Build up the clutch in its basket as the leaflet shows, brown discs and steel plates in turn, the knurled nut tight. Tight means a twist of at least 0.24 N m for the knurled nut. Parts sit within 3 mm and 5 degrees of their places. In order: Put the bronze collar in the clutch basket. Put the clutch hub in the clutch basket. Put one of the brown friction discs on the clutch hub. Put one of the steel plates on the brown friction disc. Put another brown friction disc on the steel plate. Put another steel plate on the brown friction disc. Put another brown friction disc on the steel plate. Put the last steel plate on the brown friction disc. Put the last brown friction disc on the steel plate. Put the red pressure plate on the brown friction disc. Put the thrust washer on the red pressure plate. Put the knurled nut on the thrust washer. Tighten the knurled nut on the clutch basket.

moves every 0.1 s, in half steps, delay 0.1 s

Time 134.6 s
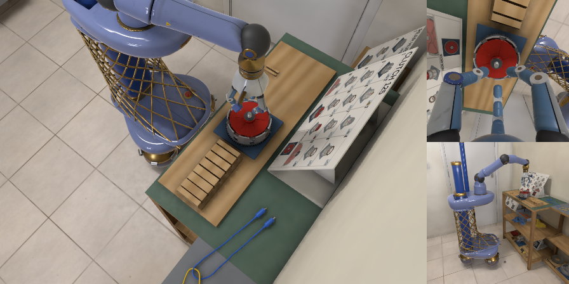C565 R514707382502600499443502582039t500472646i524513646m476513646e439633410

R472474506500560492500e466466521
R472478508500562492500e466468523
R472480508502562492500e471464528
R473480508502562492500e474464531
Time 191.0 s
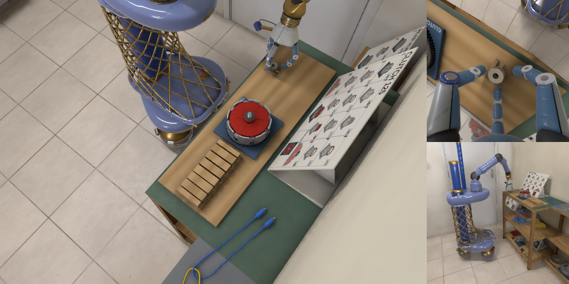C565 R539739439482596478559528575053t500467647i530521647m471516646e488632453

R494498492535500473500i499496499
R497500495524500483500
R498502498512500492500
hold
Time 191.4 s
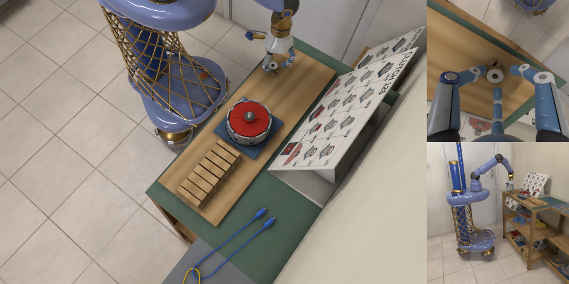C565 R539739438499600500562501579050t500467647i528516646m471516646e472633443

hold
hold
hold
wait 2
R494500492505500495500t500502500i498499500m503499500
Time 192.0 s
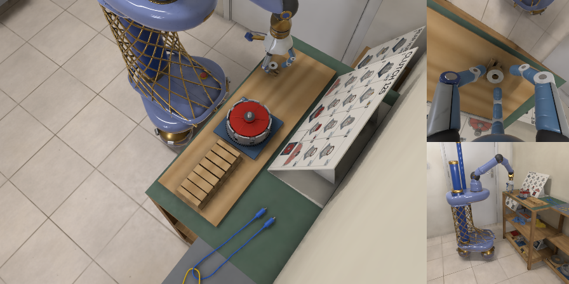C565 R539739438500600500562500579050t500467647i528516646m471516646e471633443

R487500483510500490500t500506498i494497498m507496498
R486502480513500489500t500502500i498499500m502499500
R487506485512500491500t500499500i501501500m499501500
R492510492i503502501m497502501
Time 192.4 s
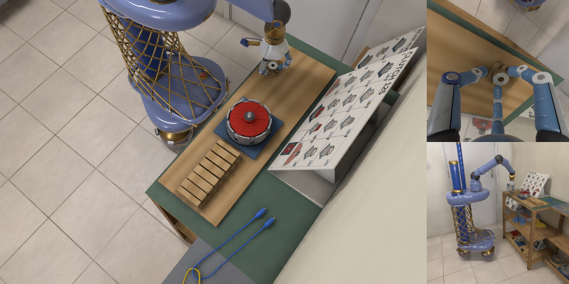C565 R537740435506599508562490578042t500471646i525514646m475514646e465635439

R497514497
hold
hold
R500502500t500502500i498499500m501499500
Rt500508500i494496500m506496500
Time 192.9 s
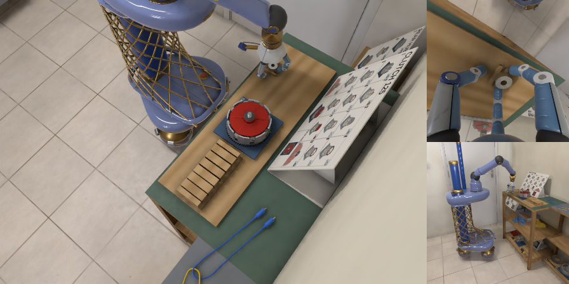C565 R536741435508599510561488578047t500468646i528516646m473516646e463637438

Rt500511500i490494500m509495500
Rt500510500i491495500
Rt500504500i496498500m509495500
Rt500500499i499499500m501500500
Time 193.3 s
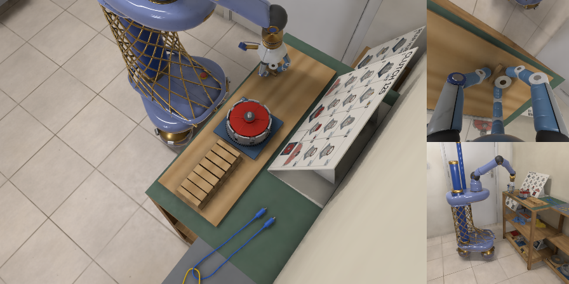C565 R536741435508599510561488578033t500478646i521512647m477513647e463637438

Rt500502499i494497498m505497498
Rt500506497i489494495m510495495
Rt500509496i485492493m514492493
Rt500507497
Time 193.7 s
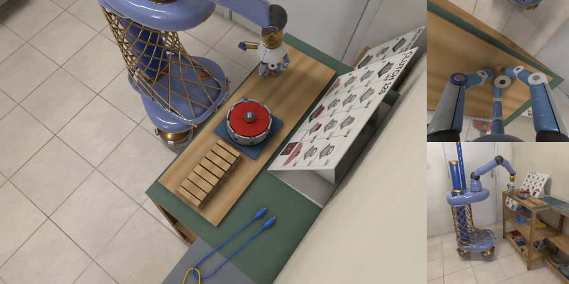C565 R536741435508599510561488578027t500483644i520510646m478511646e463637438

Rm513495495
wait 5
Rm514496495
hold
hold
hold
hold
R500500500
R500496500
hold
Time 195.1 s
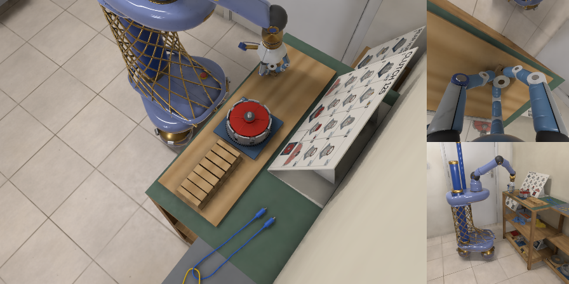C565 R536741435508599510561488578024t500486643i520508645m478510645e463637438

Ri486497495m514497495
hold
hold
Ri486497494
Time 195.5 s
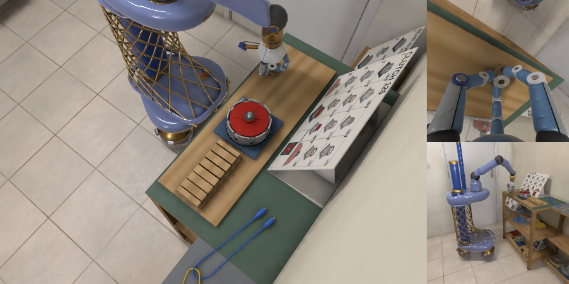C565 R536741435507599510561488578024t500486643i520508646m478510646e463636438

hold
hold
R502490500492502506500
R503482503485502513500
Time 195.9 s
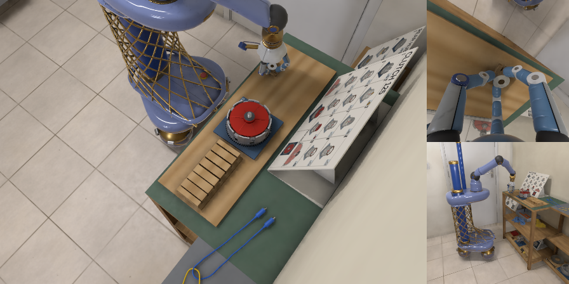C565 R536741435507599509562489578024t500486643i520508646m478510646e463636438

R506480508480500516500
R506484508475498519500
R508490510472500522500
R510496510470500524500
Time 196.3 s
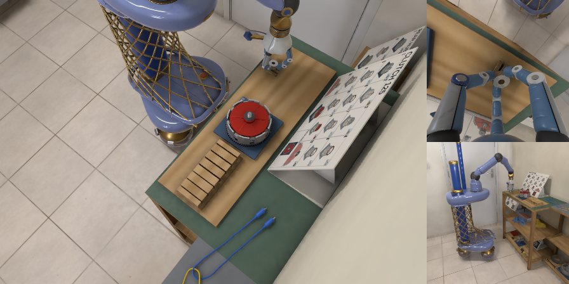C565 R537737436491599490562514578024t500486643i520508646m478510646e475630447

R510500510468500525500i486498494
R510500510465500527500e573514539
R510500510465500527500
R508502510467500527500
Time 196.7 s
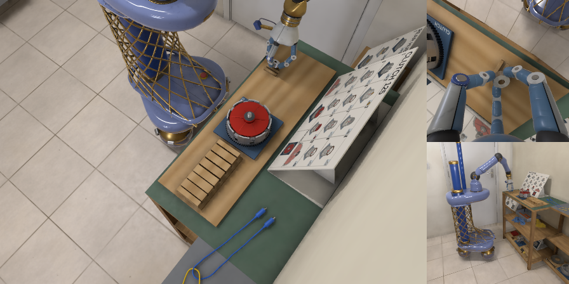C565 R539737437475592469557540572024t500486643i520508646m478510646e487631454

R508502510465500527500
R510504510466500525500
R510504510467500527500
R508504510467500527500
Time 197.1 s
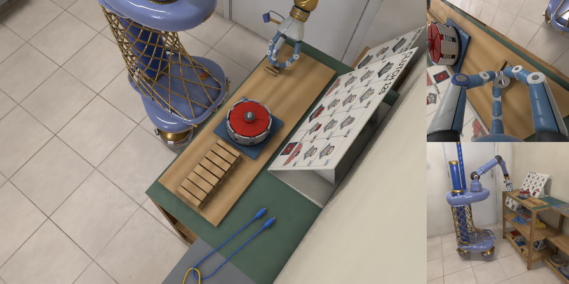C565 R540737438456572446545570556024t500486643i520509645m478510646e506640465

R508504510465498527500
R508504510466498525500
R508504510468500525500
R505506507470500524500
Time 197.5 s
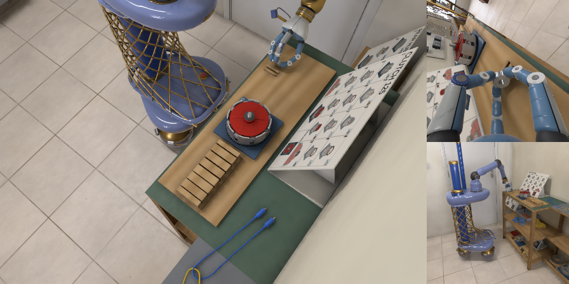C565 R541737440446550432531587539024t500486643i520509645m478510646e515649473

R501512504478500517500t500502499
R497514497488500509500
R497514495495498505500e509518512
R497510497498498502500e507506514
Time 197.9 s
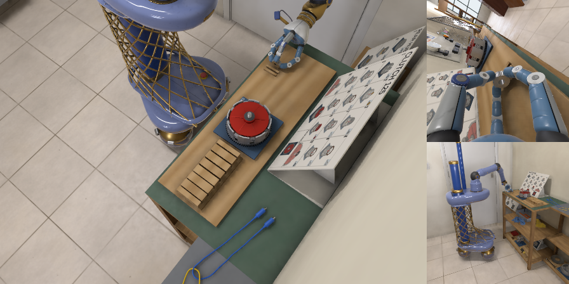C565 R541740439441533426520594526024t500486643i520509645m478510646e522661480

R498506500
hold
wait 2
Rm515497494
hold
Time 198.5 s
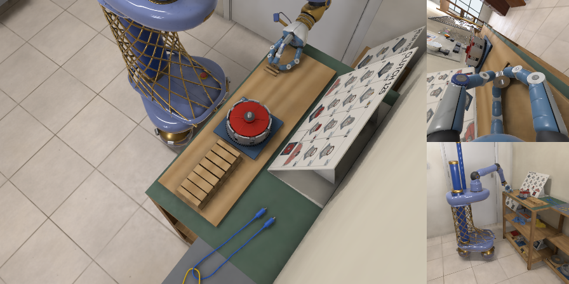C565 R541741439441532426520595526024t500486643i520509645m478510646e523661481

hold
R500500500i485498494
R500502500
hold
hold
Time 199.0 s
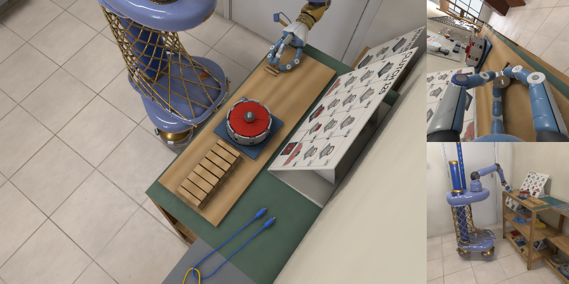C565 R541741439441533426520595526024t500486643i520509645m478510646e523661481

R500502500
hold
hold
Rt500502499i489498496m511497496
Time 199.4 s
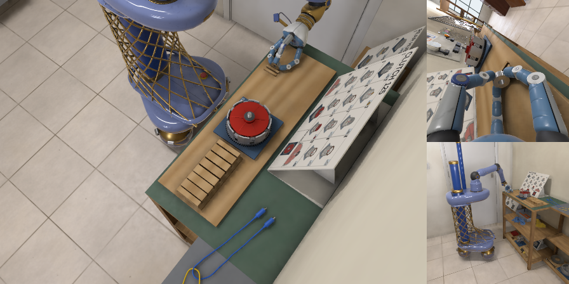C565 R541741439441532426520595526024t500486643i520508645m478510646e523662481

Rt500501500i496500499m504499499
Rt500499500i500501500m500501500
Rt500499500i501501500m499501500
Rt500498500i501502500m499502500
Rt500497500i502502500m498502500
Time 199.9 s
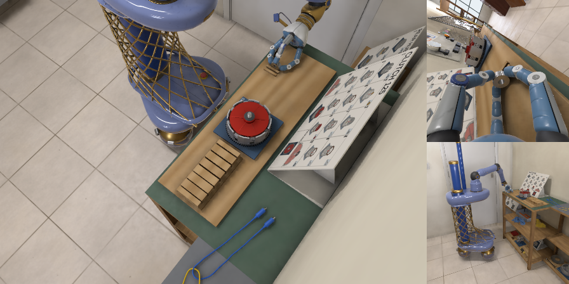C565 R541741439441532426520595526027t500485644i521509646m477510646e523662481

Rt500491501i505504500m495504500
Rt500488502i506505500m494505500
Rt500489502i505505500m494506500
Rt500493502i504506501m495506501
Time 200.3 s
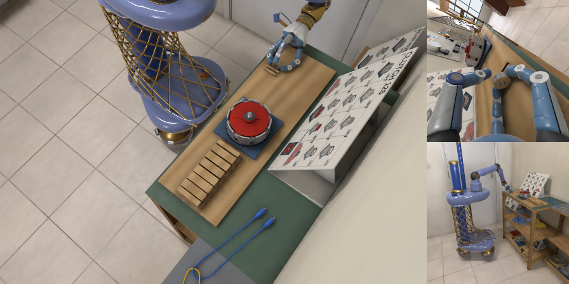C565 R541741439441533426520595526038t500476645i525511646m473513646e523662481

Rt500496501i504506501m495506501
R500500500i504507502m496507501
R500500500t500498500m496507501
R500500500i503507501
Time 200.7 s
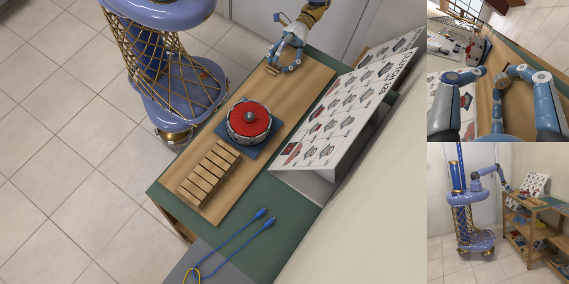C565 R541741439441533426520595526049t500469646i528514646m470516646e523661481

R500500502i503506501m497506501
Rm498505501
Ri502505501
Rm500504500
hold
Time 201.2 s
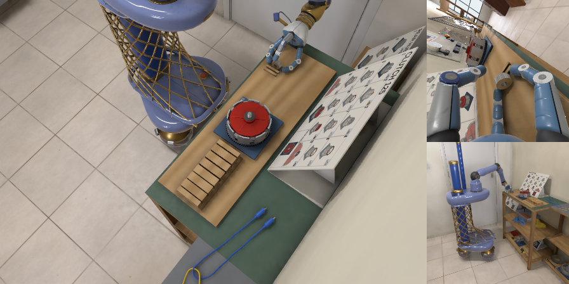C565 R541740439441533426520595526052t500468646i529517647m468519647e523661481

Ri501504500m501503500
hold
R500502500m501503500
R500498500
R500494500502500498500m502502500
R500492502508500494500i500502500
R500490500518500486500i499499500m501498500
R500490498530500478500i499497500m502496500
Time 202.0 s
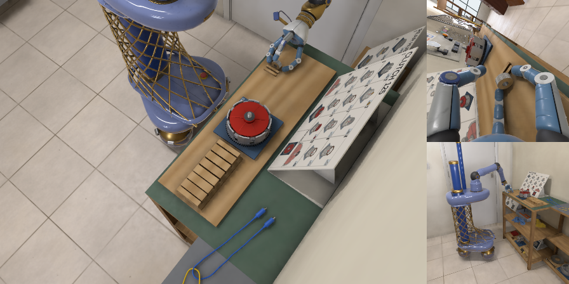C565 R541739439442536427522593528054t500468646i529520647m470521647e522658480

R498494498540502470500i499496500m502496500
R498496498550502462500
R498494498555500457500
R497494497557500456500m501499500e398428427
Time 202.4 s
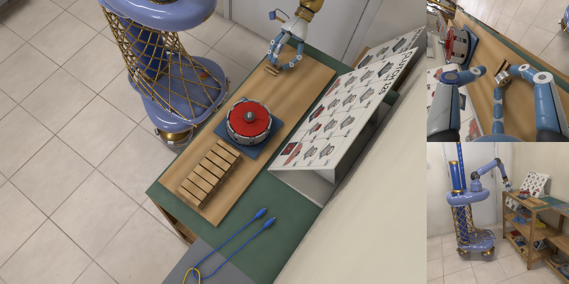C565 R542739440454567442541574552050t500468646i528516647m472517647e511642471

R497496495560502454500
R497498493557502456500
R497498495552500461500
R497500497542500467500
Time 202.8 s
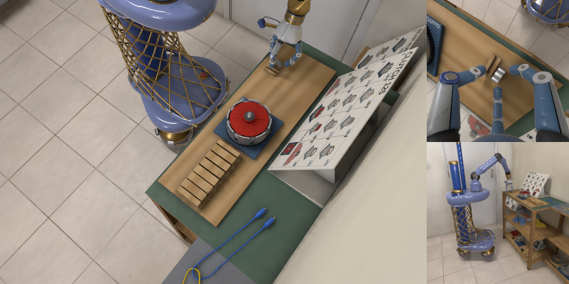C565 R542739440481596477559530575048t500468646i528516647m472516647e489630456

R498500498530500474500
R503500503518500486500
R506502508
R508502510
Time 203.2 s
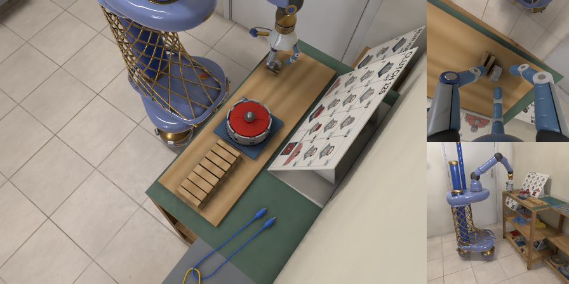C565 R543738441500600500562500578048t500468646i528516647m472516647e476630447

R508500510
R506498508
R506496508
R506494508
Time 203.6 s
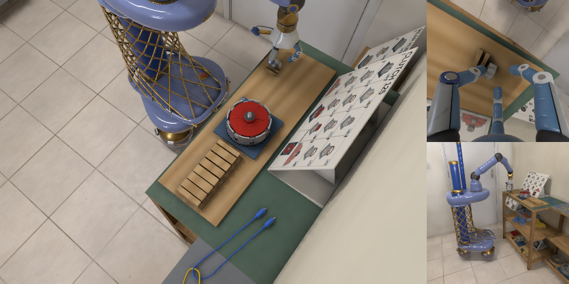C565 R545738443500600500562500578048t500468646i528516647m472516647e477630448

R506494508
R506496508
R506496508e502504498
R505496507
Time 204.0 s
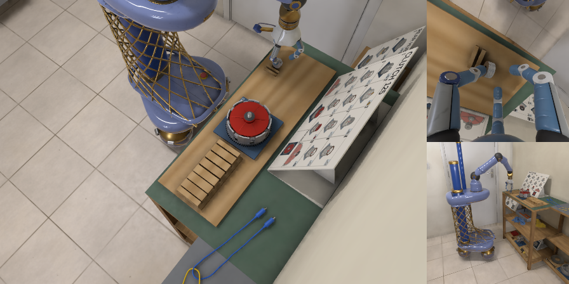C565 R546737445500600500562500578048t500468646i528516647m472516647e478630449

R505498507
R505498507
R503498503
R500498498
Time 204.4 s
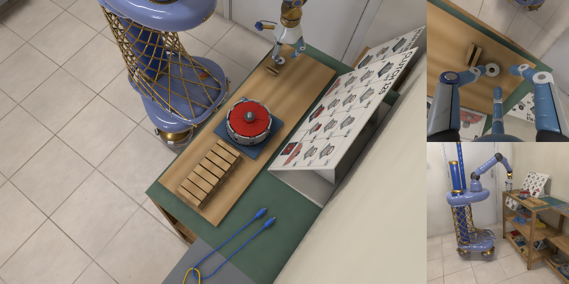C565 R547737446500600500562500578048t500468646i528516647m472516647e479630449

R495500495
R490500490
R489500487
R492502490
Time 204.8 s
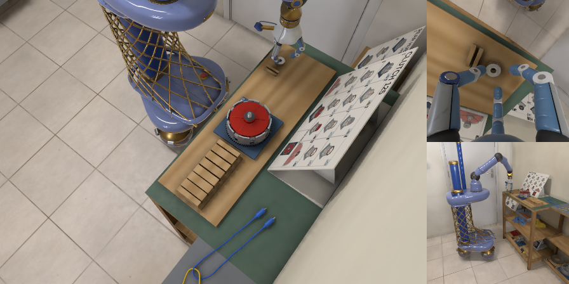C565 R546737445500600500562500578048t500468646i528516647m472516647e478630448

hold
R500500500
hold
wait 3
R500500500500484500500i498499499m501499499
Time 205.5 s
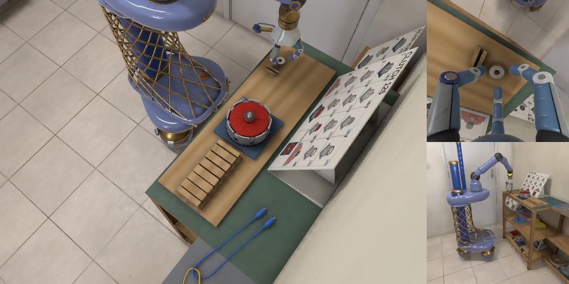C565 R545737444500600500562500578048t500468646i528516647m472516647e477630448

R500502500500468500500t500503499i494497498m506497498
R500504500500460500500t500501501i498499500m502499500
R500504500500454500500t500501500i498499500m502499500
R498504500500452500500t500505499i493496498m506496498
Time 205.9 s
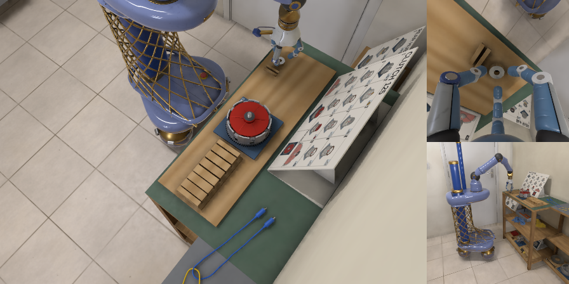C565 R545738444500600500545500589042t500469646i525514646m476514646e476631447

R498504500500450500500t500501500i501501500m499500500
R498504500500450500500i502501501m498501501e492518482
R500504498500450500500
R500504498500452502500
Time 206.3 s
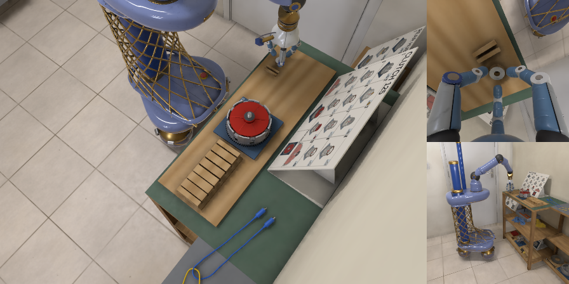C565 R545739444500600500503500600041t500471646i525514646m476514646e474635443

R500504500500456500500
R500510500500468500500
R498514500500480500500
R500518502
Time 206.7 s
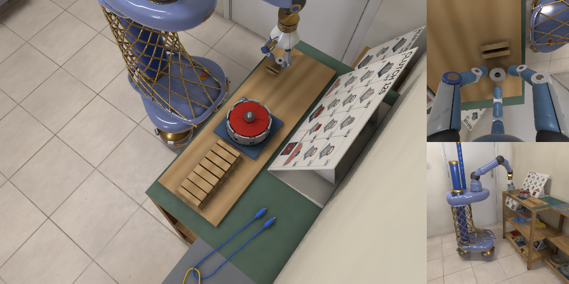C565 R545740444500600500476500597043t500470646i525514647m475514647e474637441

R500520502500498500500
R500512500
hold
hold
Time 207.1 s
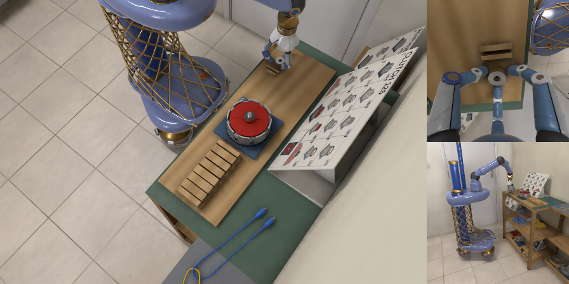C565 R545743444500600500471500596043t500470646i526514647m475514646e475639440

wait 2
R498502498t500505500i495497500m504498500
R499500496t500511500i490495500m509495500
Rt500502499i497498499m503498499
Rt500506498i491495497m509495497
Rt500509496i487492494m513492494
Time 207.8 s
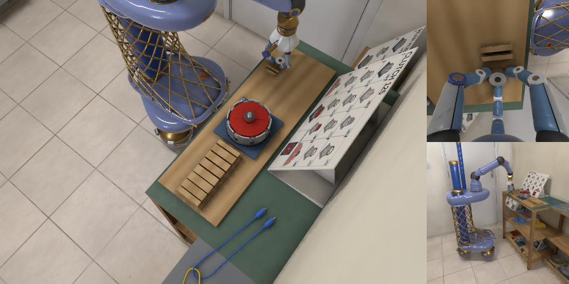C565 R545743443500600500471500596030t500477647i520511647m480512646e475639440

Rt500513495i484491492m516491492
Rm515492493
hold
hold
